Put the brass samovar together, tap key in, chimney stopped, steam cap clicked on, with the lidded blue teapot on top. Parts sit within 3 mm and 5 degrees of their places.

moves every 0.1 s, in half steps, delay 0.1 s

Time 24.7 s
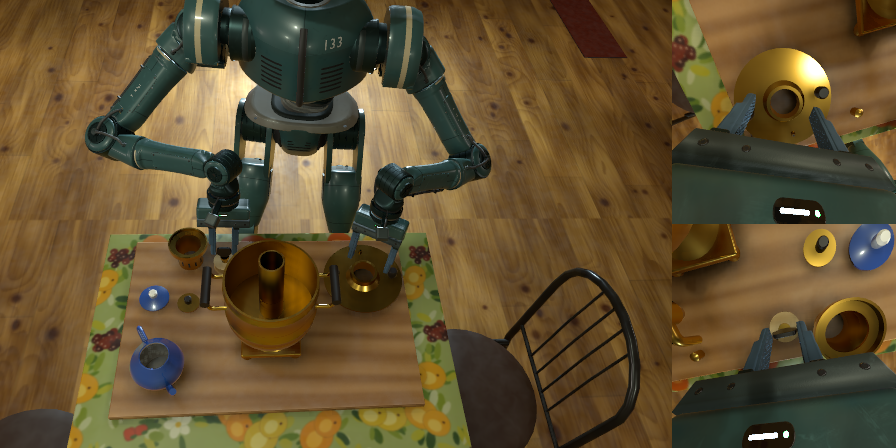C552 R461770437499596471401496490035e394734482 L540768431487595473409500542076e601743491

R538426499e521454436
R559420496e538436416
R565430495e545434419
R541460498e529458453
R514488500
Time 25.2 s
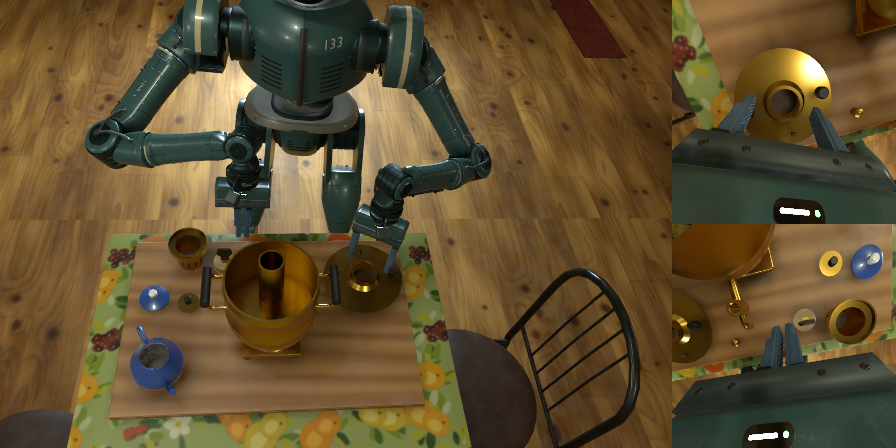C552 R473752436499596471401496490001e401721466 L540768431487595473409500542076e601743491

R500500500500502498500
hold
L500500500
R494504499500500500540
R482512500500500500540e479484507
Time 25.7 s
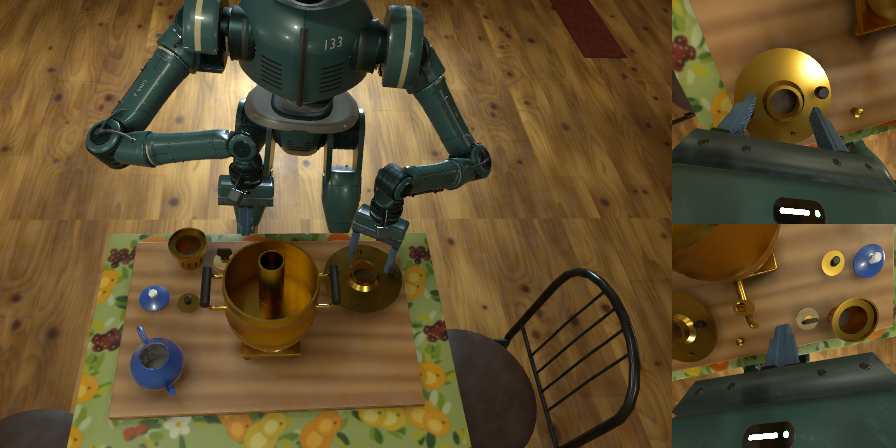C552 R473752436499596471400496491000e402720465 L540768431487595473409500542076e601742491

R465526501500500500540e461480519
R449538503500500500535e446490537
R447544505
R461540503500502500500
R478530501
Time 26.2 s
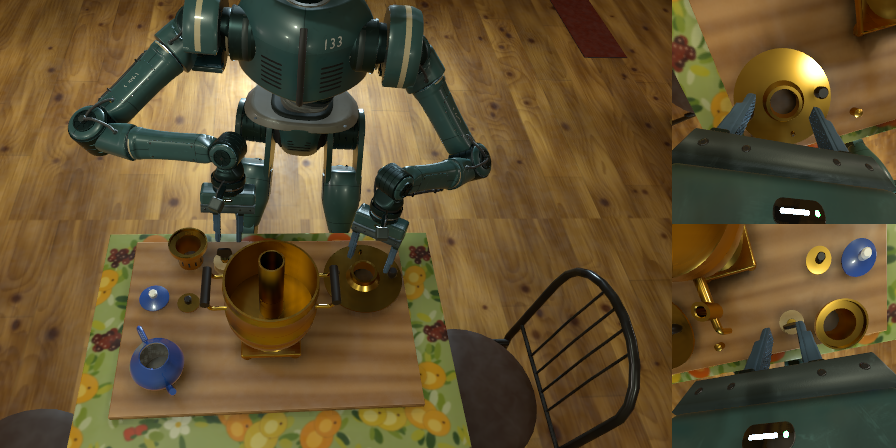C552 R462761437499596471400496491041e391718473 L539767431487595473409500542076e601742491

hold
hold
R500500500
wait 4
R500512500500498500500
R500524500500496500500
R498534502
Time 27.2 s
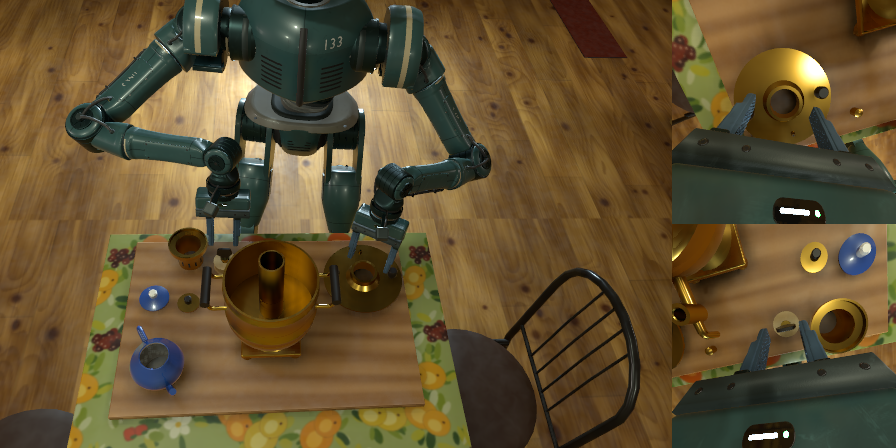C552 R461763437499596471400496491041e390719474 L540768431487595473409500542076e601742491

R498538500
R500538500
R500534500
R500526500
R500520500
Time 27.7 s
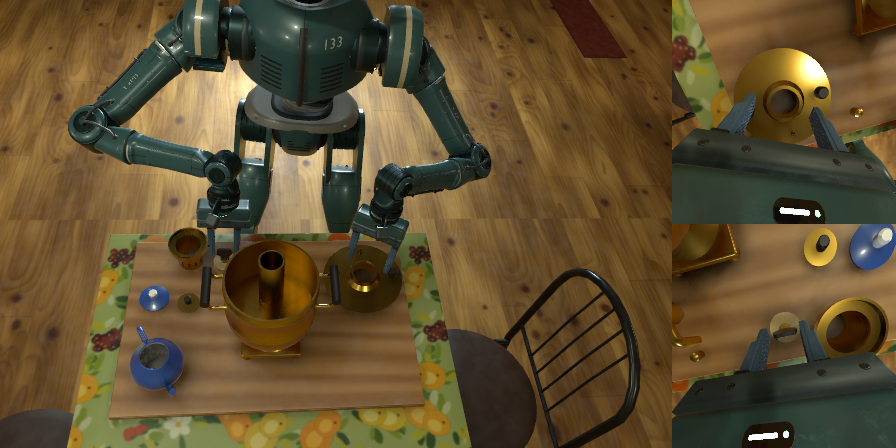C552 R461773437499596471401496490041e390723477 L540768431487595473409500542076e601742491

R500510500
hold
hold
hold
hold
R500500500500500500460
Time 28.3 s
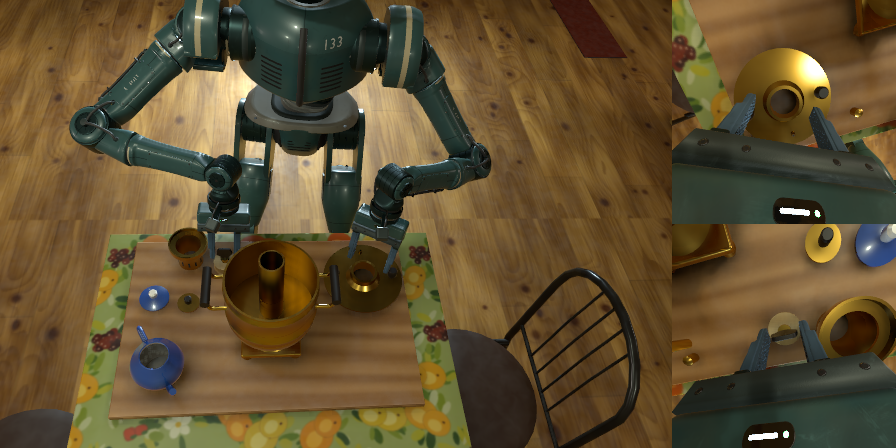C552 R461775437499596471401496490041e390723477 L540768431487595473409500542076e601742491

hold
hold
hold
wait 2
R500486500
R500472500
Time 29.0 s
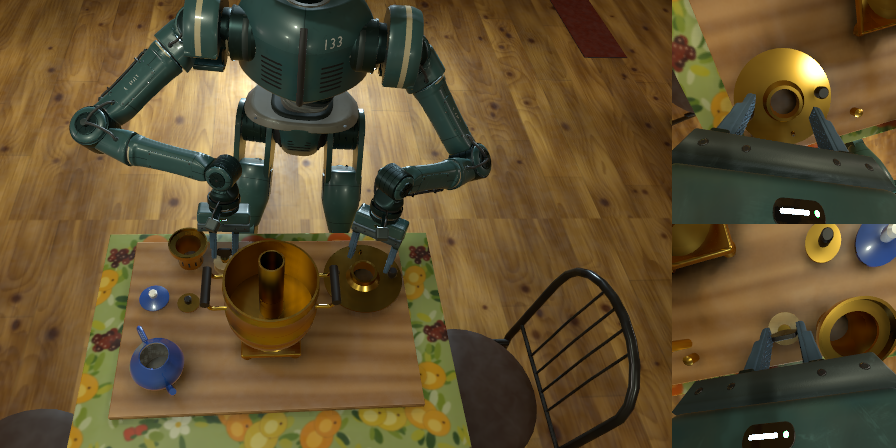C552 R461775437499596471401496490034e390723477 L540768431487595473409500542076e601742491

R502456500
R508446501
R529434498
R553424495
R571420496e560476434
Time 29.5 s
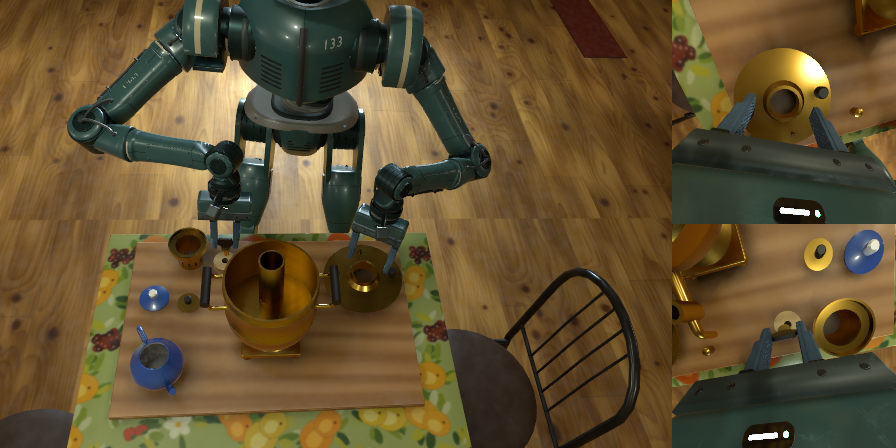C552 R463763437500596471401497490034e392720473 L540768431487595473409500542076e601742491

R577426497500502498500e564450428
R575432494e564424430
R570440488e563416440
R557460482e550442460
R541478481
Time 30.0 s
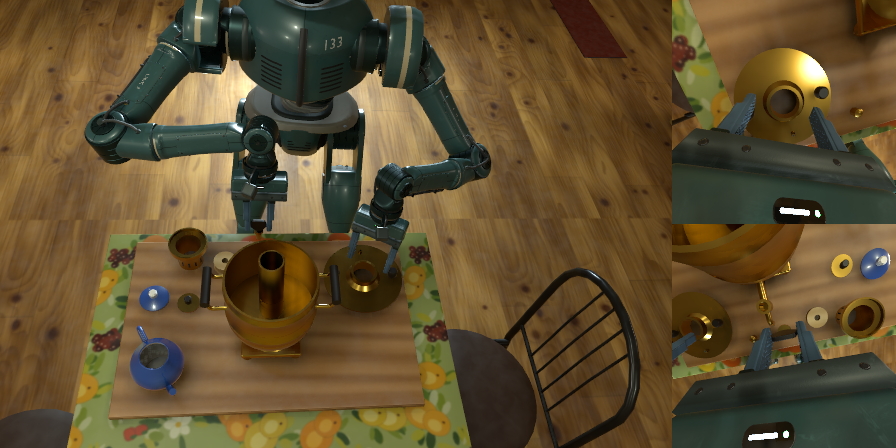C552 R482745435499596471400497491034e408705456 L540768431487595473409500542076e601743491

R520492489
hold
R500500498
hold
hold
hold
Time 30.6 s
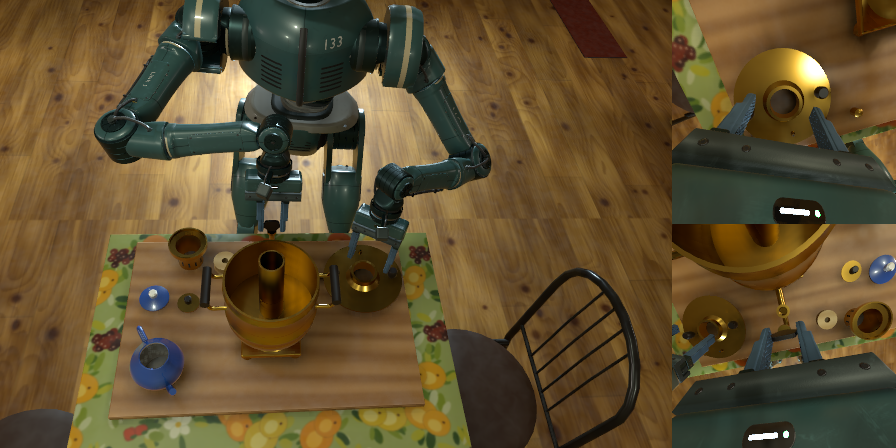C552 R487742432500596471400497491034e414702453 L540768431487595473409500542076e601742491

hold
R500502486 L498512502500502500500
R500506474 L494526503
R500512468 L494540503500504500500
R500518472498498498500 L496548501
R500522484 L500542500
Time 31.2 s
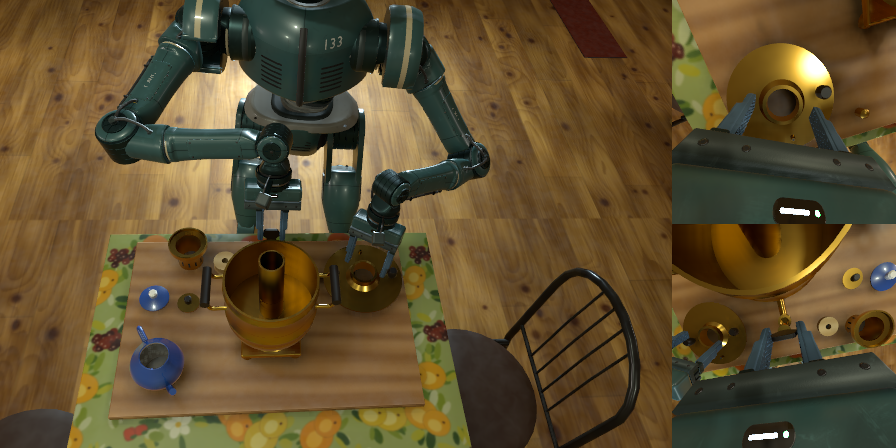C552 R488744427500596471400497491034e414702453 L539774432486595473410500544076e601743493

R499524494 L500530502
R500526498 L500514500
R500526500
R500524500
R500522500 L500500500
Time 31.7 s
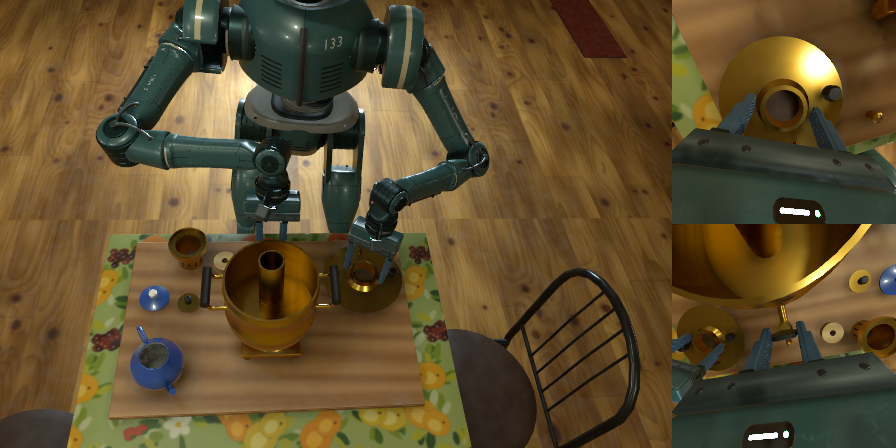C552 R487750426501596471401498490034e413705454 L538779432486595473410500544076e601745495

R500514500
hold
hold
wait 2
R500502502502500500520 L500500500500500500460
R500500502 L500500500500500500460
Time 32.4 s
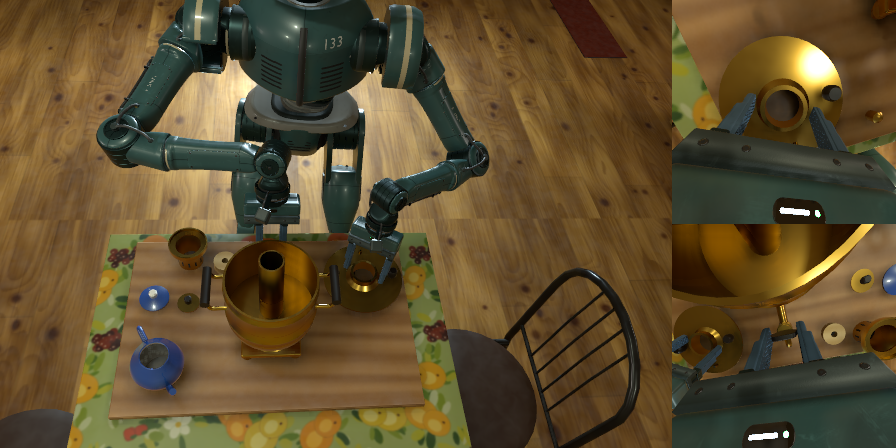C552 R488752426501595470401498490034e413707454 L538779432486595473410500544076e601745495

L500500500500500500460
L500500500500500500460
R500498500 L500500500500500500490
R500494500 L500500500500500500490
R501480504 L500500500500500500490
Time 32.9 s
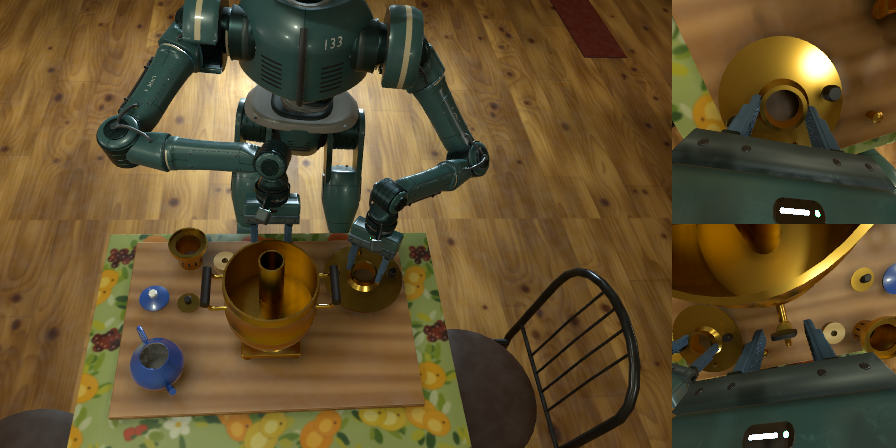C552 R487752426501596471401498490054e413707454 L538779432486595473410500544062e601745496

R499464510 L500496500
R492450513 L500482500
R481444509500498500500 L500460502
R450450495498496500500 L501430506
R420468479 L503406510e511472465
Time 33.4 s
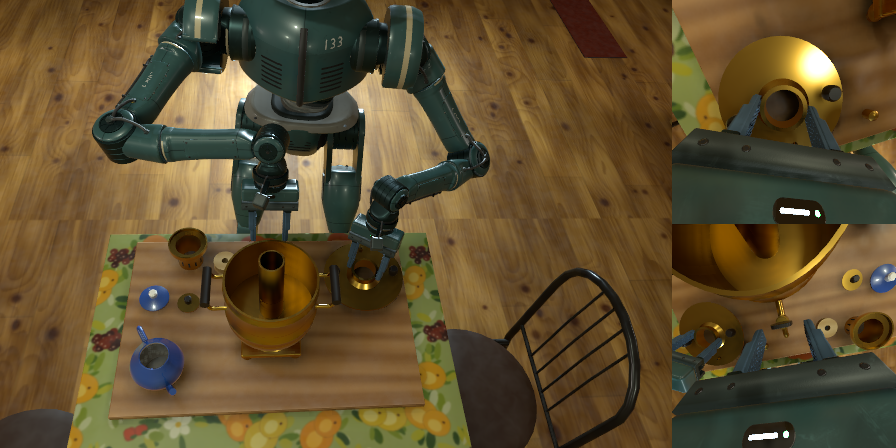C552 R485741428501596471401498489054e409701454 L539774432486595473410499544062e602743493

R406498467498496498500 L500392514e523448449
R408528463 L498390512e529428437
R414554462498496500500 L495388509e523416433
R424570465498494500500 L489388505e516412431
R430578466498494500500 L482388498e506406430
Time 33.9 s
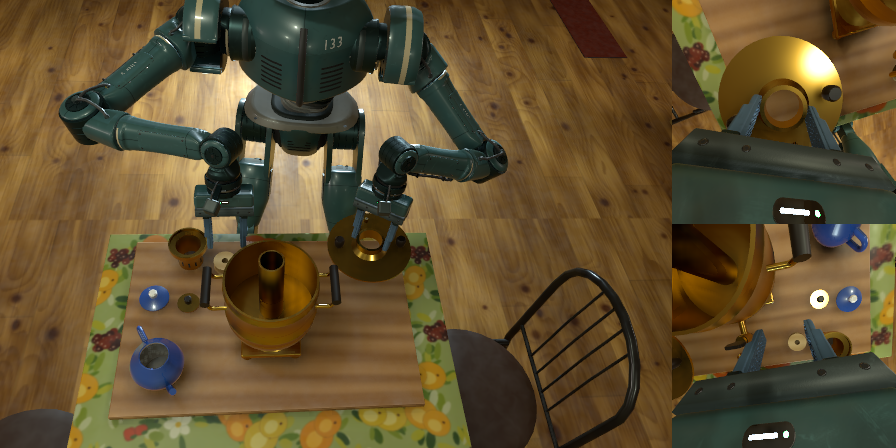C552 R462746419503595469401499485054e390703467 L538746435486595473410500544062e607725477

R432580466498496498500 L475392491500500502500e495404433
R436578467496496497500 L468396481e486404438
R442574470 L461396474e476398440
R460560480498498500500 L452404467500500502500e469396447
R479544489498498500500 L445412458e462394454
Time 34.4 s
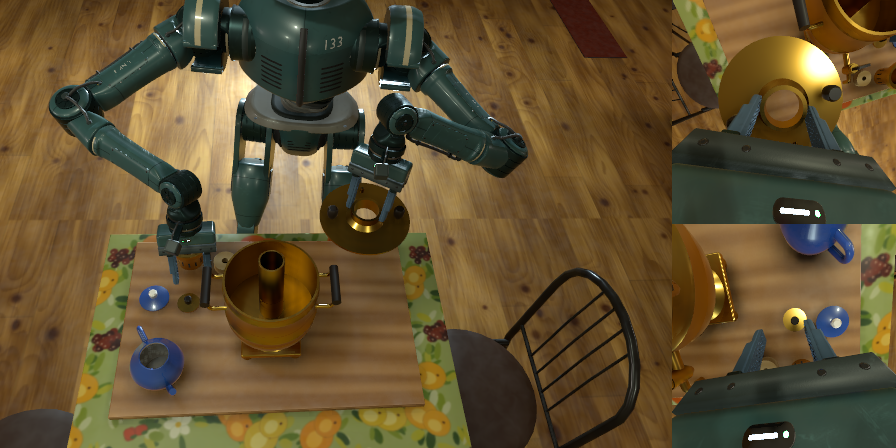C552 R446766410506595468402500482054e384709475 L531719430486595473410500544062e602699461

R490524497e500506502 L438424449500500502500e451400459
Re498502502 L431434442e444404466
L426448437e434426469
L422460433e423450469
L419478430
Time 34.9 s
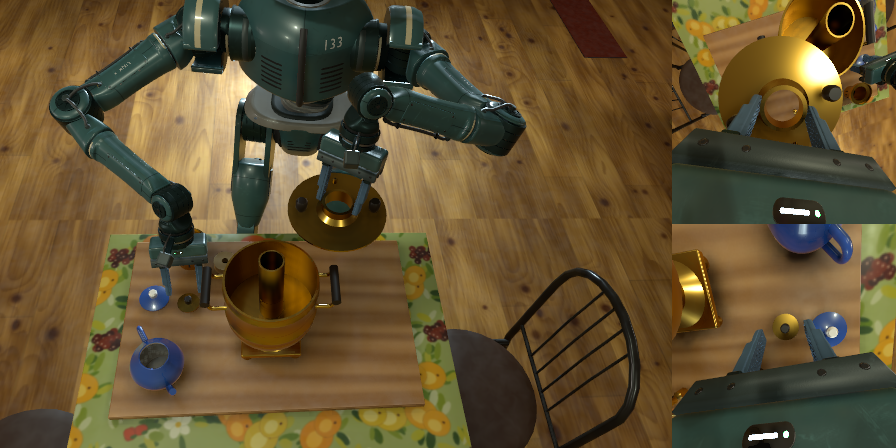C552 R444771409506594467402500481054e384710476 L515703417486595473410500544062e590679453

L417492428
L418508432
L424516439500500502500
L442518454
L460516468
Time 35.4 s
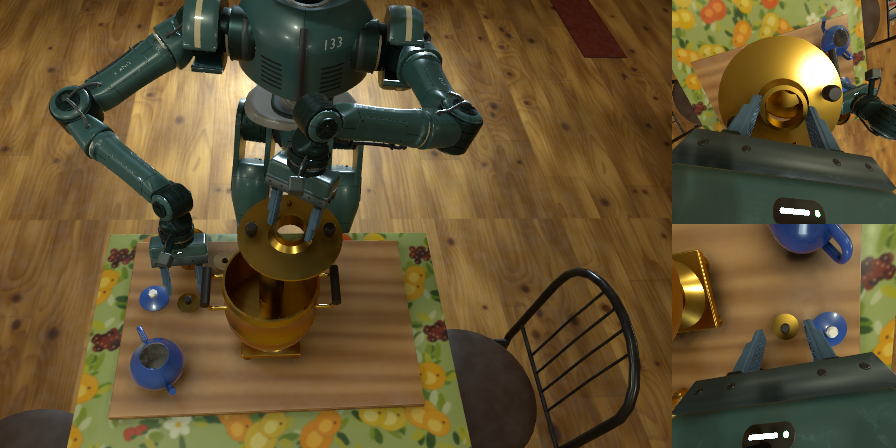C552 R444771409506594467402500481054e384710476 L494702400487595473410500544062e566675446

L482510485
hold
L500498500
hold
L500498500
hold
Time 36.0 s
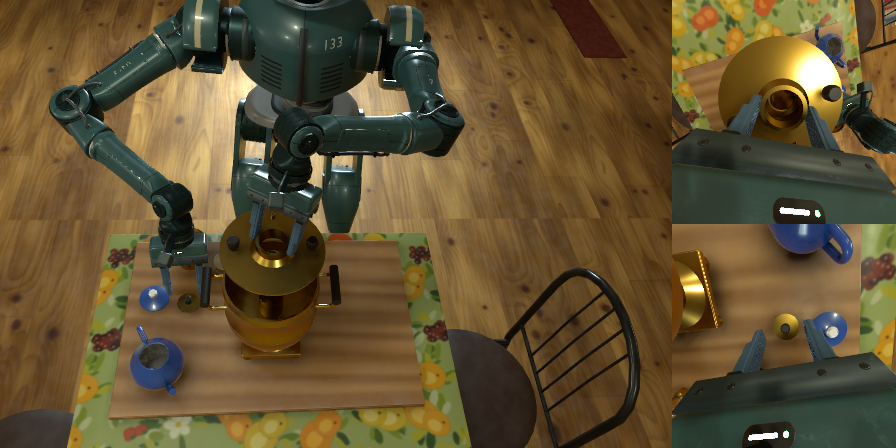C552 R444771409506594467402500481054e384710476 L489705395486595473410499544062e560675445

hold
R502510500500500500484 L499510494
R502524500 L498522486
R502538500 L498530488
R500542502 L499528496
R500536500 L500528502
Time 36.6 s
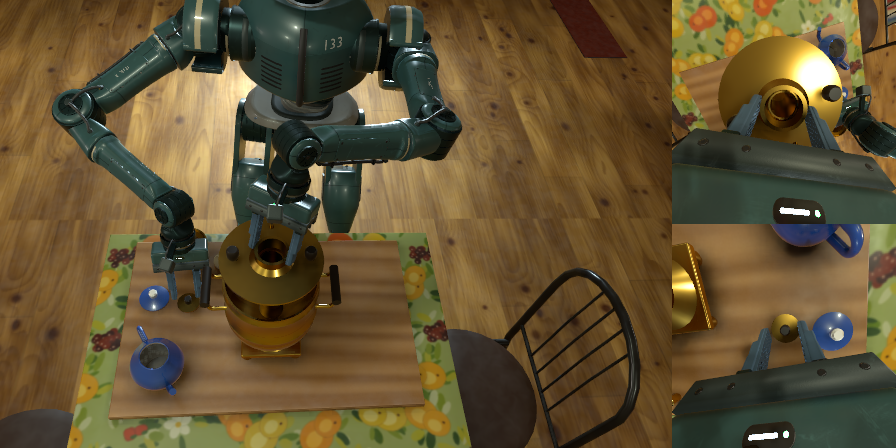C552 R444776409506594467402500481038e384712476 L488710393486595473410499544062e559677445

R500526500 L500526502
R502514500 L500528500
L500526500
L500526500
L500528500
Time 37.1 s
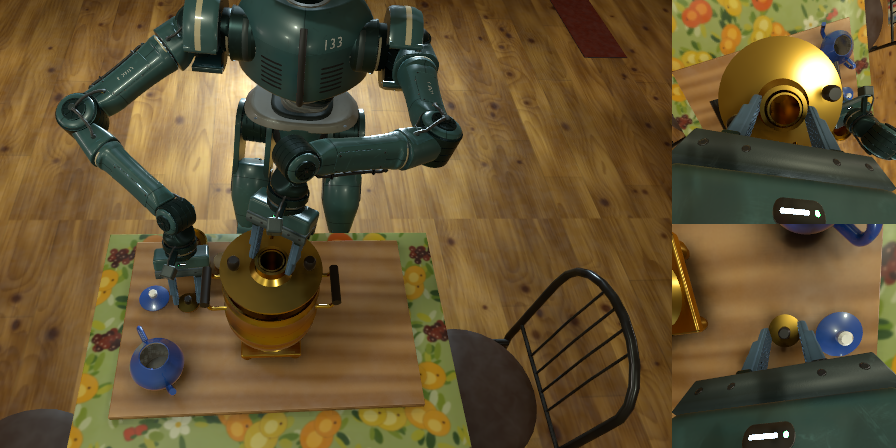C552 R444781409506594467402500481038e385714476 L488718393486595473410499544062e561682444

L500528500
L502526500
L502526500
L500524500
L500514500
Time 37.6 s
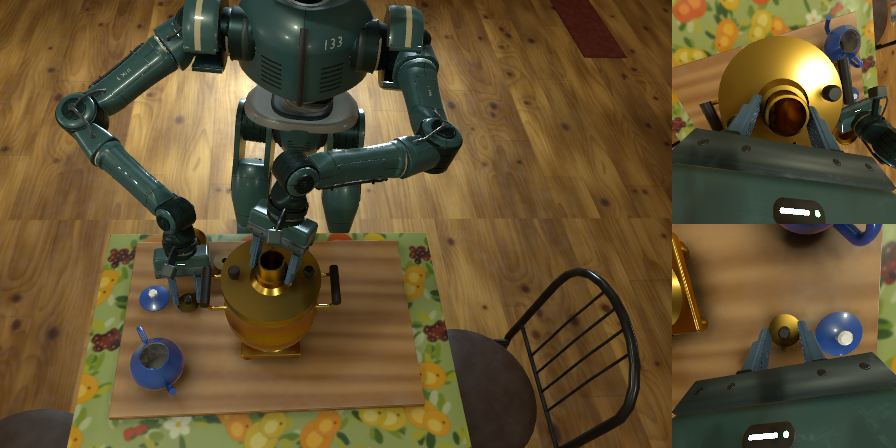C552 R444781409506594467402500481038e385714476 L488725393486595473410499544062e562686444

hold
hold
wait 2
R500500500500500500462 L500504500502500500514
L500502500
L500500500
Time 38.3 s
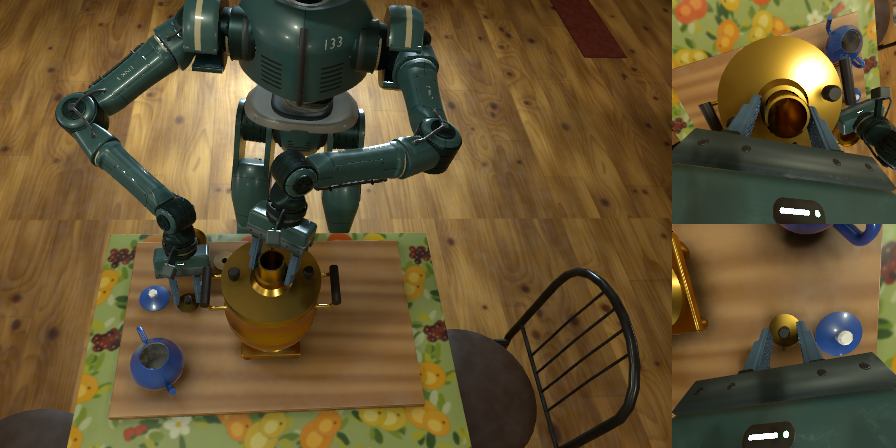C552 R444781410506594467402500481030e385714476 L488725393487595472410501544067e562686444

hold
hold
L500494500
L500480500
R500496500 L502462502
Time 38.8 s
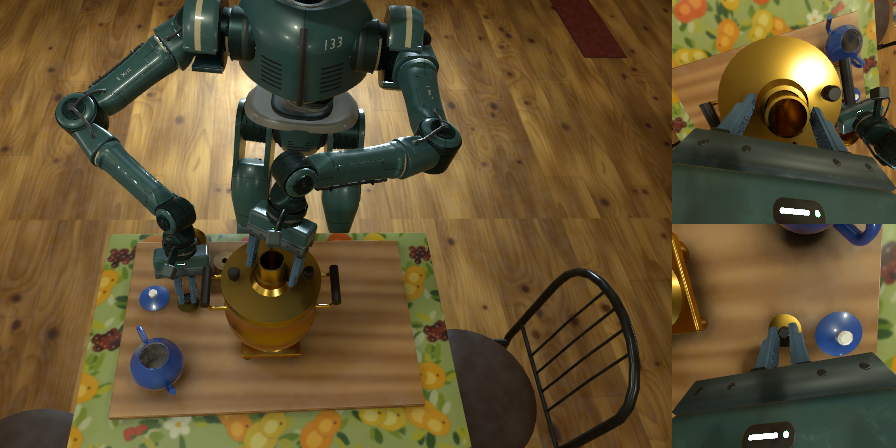C552 R444781410506594467402500481015e385714476 L488725393487595473410500544076e562686444

R500482500 L507446511
R502462502 L515442522500502500500
R507436509500498500500 L534456549500504500500
R514414514500496500500 L550482576500504500500
R522400519500496500500 L554514588500504500500
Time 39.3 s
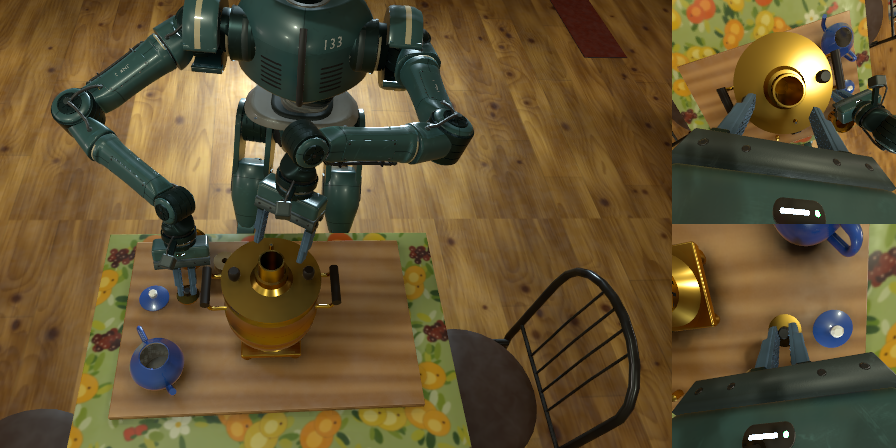C552 R445771411507594467402500480015e384711476 L493713401486595473411500546076e566680445

R525398522500496500500 L546544589502504500500
R530396520500496500500e500456484 L531570583502506498500
R532400517502494500500 L520586573
R537398513 L511598566502504498500
R541398510500496498500 L506600559502504500500
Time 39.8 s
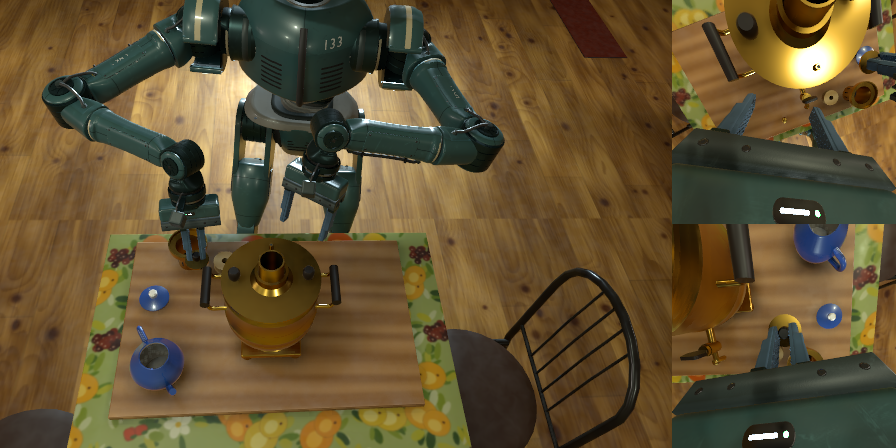C552 R453742416508594468403500476015e384699472 L502730423485595474413500550076e585691450

R544400504500496498500 L501602555500506500500
R547402498500496500500 L499602552
R552406491500494500500 L497600552500504500500
R557410486 L499600552502504498500
R564420477500496500500 L501598549502506498500
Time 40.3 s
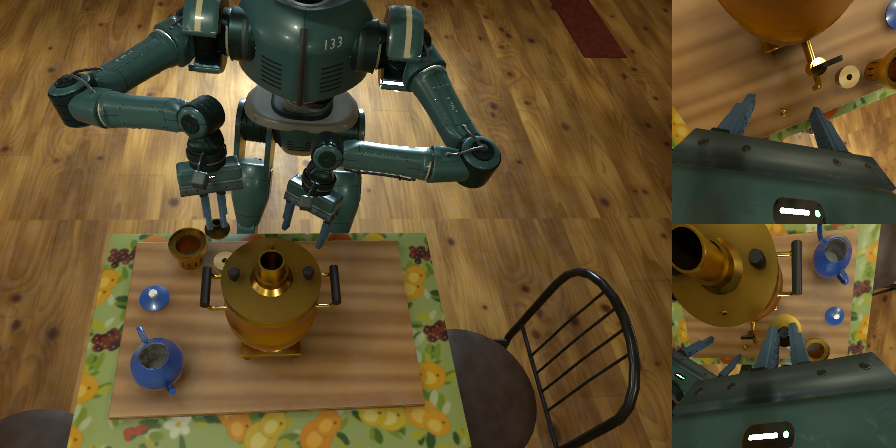C552 R464718415510594468404500472015e392691463 L502754437484595474415500553076e587702452

R573430468500496500500 L502594545
R578450458500496500500 L502574531500504500500
R577468454500496500500 L502552518e501522508
R560488462 L501526506
R542500472498498500500 L500510502
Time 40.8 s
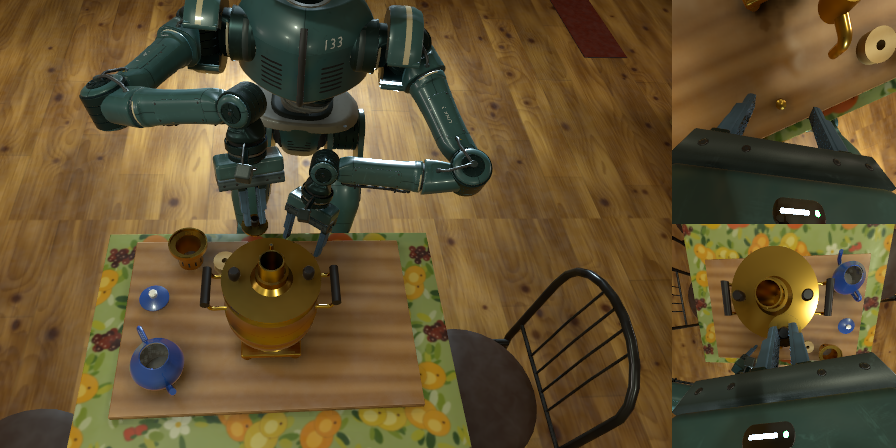C552 R484704406510595469405500469015e412681452 L502774445483595475417500556076e587714456

R520502485
hold
hold
hold
R500502500
hold
